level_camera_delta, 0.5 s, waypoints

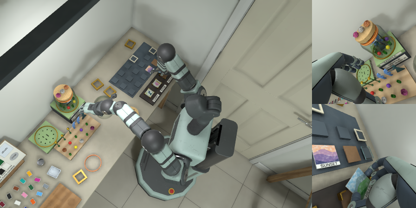R 245 1480 883, 1 100 0, 9 0 100, 26, tips 13 13 91, 14 65 91, 5 37 55, -8 35 49. L -157 1259 475, 0 100 0, 96 0 -28, 81, tips 13 10 103, 18 -89 104, 3 -89 105, -11 -90 102. Base. Camera 1526, 13 91 39, 99 -14 0

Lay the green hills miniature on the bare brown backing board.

R513502485501544500485t500504499i501495498m500500500r500500500 L500500500
